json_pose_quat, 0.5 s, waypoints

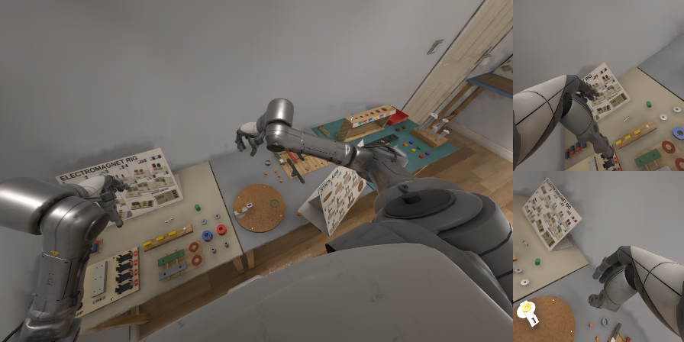R 584 -194 358, 2 4 -100, 89 45 4, 32, tips 15 26 134, 25 75 136, 7 75 135, -11 43 71. L 499 236 391, 0 0 -100, -100 0 0, 104, tips 9 10 133, 25 -112 135, 6 -113 135, -11 -113 131. Base. Head -24 52. Camera 127 -28 850, 56 -25 -79, -41 -91 0
{"right": {"position": [0.584, -0.194, 0.358], "rotation": [0.001, 0.526, 0.850, 0.022], "gripper": 0.032, "thumb": [0.015, 0.026, 0.134], "index": [0.025, 0.075, 0.136], "middle": [0.007, 0.075, 0.135], "ring": [-0.011, 0.043, 0.071]}, "left": {"position": [0.499, 0.236, 0.391], "rotation": [0.002, 0.707, -0.707, -0.001], "gripper": 0.104, "thumb": [0.009, 0.010, 0.133], "index": [0.025, -0.112, 0.135], "middle": [0.006, -0.113, 0.135], "ring": [-0.011, -0.113, 0.131]}, "base": [0.000, 0.000, 0.000], "head": [-0.420, 0.908]}

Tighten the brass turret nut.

{"right": {"position": [0.507, -0.291, 0.344], "rotation": [0.018, 0.526, 0.834, 0.163], "gripper": 0.013, "thumb": [0.016, 0.035, 0.134], "index": [0.025, 0.062, 0.136], "middle": [0.007, 0.065, 0.136]}, "left": {"position": [0.497, 0.233, 0.393], "rotation": [0.001, 0.707, -0.707, 0.000]}}
